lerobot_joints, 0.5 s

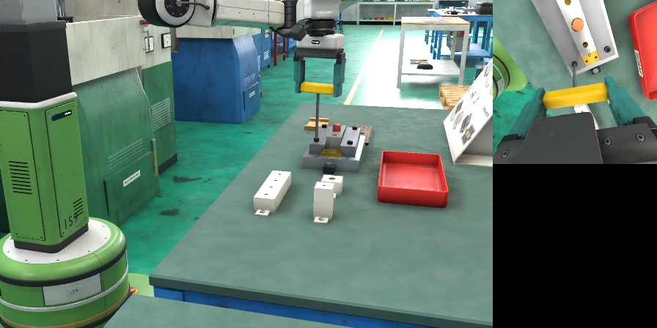R joints -51 82 78 114 -88 -104 -140, 714 -34 181, 0 0 -100, 97 -22 0, 83. Torso joints 390. Base. Camera 911 -1238 398, -28 91 -31, 96 29 -1
{"j1.pos": -50.7, "j2.pos": 81.9, "j3.pos": 78.0, "j4.pos": 114.4, "j5.pos": -87.5, "j6.pos": -104.4, "j7.pos": -139.7, "grip.pos": 88, "t1.pos": 390.1, "forward.pos": 0.0, "left.pos": 0.0, "turn_left.pos": 0.0}

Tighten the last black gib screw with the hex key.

{"j1.pos": -51.0, "j2.pos": 83.2, "j3.pos": 79.0, "j4.pos": 114.8, "j5.pos": -88.0, "j6.pos": -102.8, "j7.pos": -91.5, "grip.pos": 78, "t1.pos": 385.9, "forward.pos": 0.0, "left.pos": 0.0, "turn_left.pos": 0.0}
